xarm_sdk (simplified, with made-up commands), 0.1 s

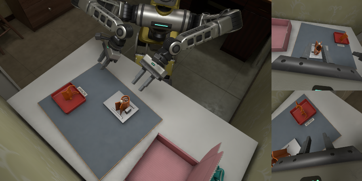R 442 -258 148, 27 -51 -82, -88 -47 0, 40. L 571 -56 211, 63 -53 -57, -64 -77 0, 34. Base. Camera 1003 -12 868, -52 -6 -85, -18 98 4
right.set_servo_cartesian([442.2, -257.9, 148.5, 179.8, -35.0, -62.0])
right.set_gripper_position(312)
left.set_servo_cartesian([570.9, -55.6, 211.1, -180.0, -55.0, -39.9])
left.set_gripper_position(260)
base.move(0.0, 0.0, 0.0)

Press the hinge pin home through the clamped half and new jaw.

right.set_servo_cartesian([442.2, -258.0, 148.5, 179.8, -34.9, -62.0])
left.set_servo_cartesian([569.1, -52.6, 214.2, -180.0, -54.9, -39.9])
